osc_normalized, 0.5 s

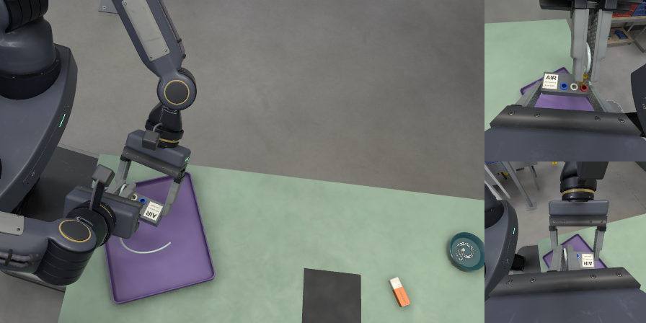R 426 -106 252, -1 71 -71, 100 1 0, 8. L 449 -98 196, -7 -75 -65, -100 10 0, 90. Camera 650 -353 1050, -5 41 -91, 96 28 8

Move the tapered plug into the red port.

[-0.061, 0.006, -0.054, 0.000, 0.000, 0.000, 0.99, 0.000, 0.000, 0.000, 0.000, 0.000, 0.000, -0.45]
